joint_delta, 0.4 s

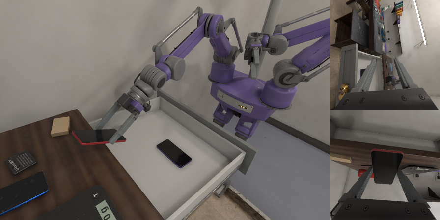R joints -12 52 105 -16 31 18, 830 -22 201, 81 4 -58, -5 100 0, 72. L joints -63 -34 118 -81 95 -5, 260 137 344, 82 53 -23, 28 0 96, 52. Torso joints 317. Camera 990 417 598, -56 -61 -56, -76 65 6

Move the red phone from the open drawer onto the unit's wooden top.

R496644393487478510490 L499500500500502500500
